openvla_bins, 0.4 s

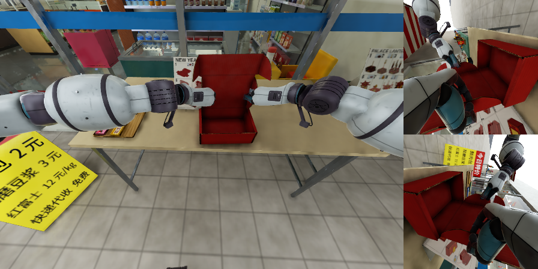R 239 -178 600, 1 -39 92, -100 -1 1, 0, tips 25 54 132, 27 73 135, 9 56 79. L 2 -174 601, 1 -38 92, -100 0 0, 0, tips 24 -45 133, 28 -65 135, 9 -56 78. Base. Head 0 48. Camera 1345, 0 -67 -74

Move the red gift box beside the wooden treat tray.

128 128 128 128 128 128 0 128 128 128 128 128 128 128 128 128 128 128 128 128 128 128 1 128 128 128 128 128 128 128 128 128 132 169 124 128 128
